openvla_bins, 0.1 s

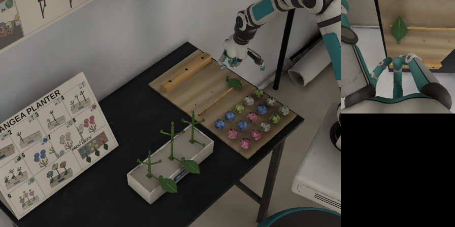R 225 -185 2061, -16 52 84, -98 -20 -6, 92, tips 0 -118 127, -6 3 132, 14 20 147, 11 -16 110, -23 -7 147. Base. Camera 1545, 0 -65 -76

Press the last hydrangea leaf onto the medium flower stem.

128 134 134 128 128 128 147 128 128 128 128 128 128 128 128 128 128 128 128 128 128 128 128 128 128
